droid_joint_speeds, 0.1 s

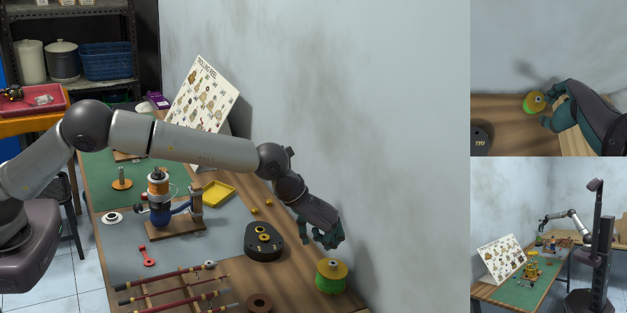R joints 20 50 24 56 -26 40 20, 774 -83 130, 2 8 -100, 97 -24 0, 32, tips 15 24 124, 24 70 126, 6 70 125, -10 40 66, -21 39 60. Torso joints 575. Base. Camera 532 -902 794, 6 87 -48, 100 -5 3

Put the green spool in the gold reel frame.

[-0.29, 0.09, -0.41, -0.15, -0.04, -0.02, 0.90, 0.67, 0.000, 0.000, 0.000, 0.000, 0.000, 0.000, 0.000, 0.000, 0.000, 0.000, 0.000, 0.000, 0.000, 0.000, 0.000, 0.000, 0.000, 0.000, 0.00]
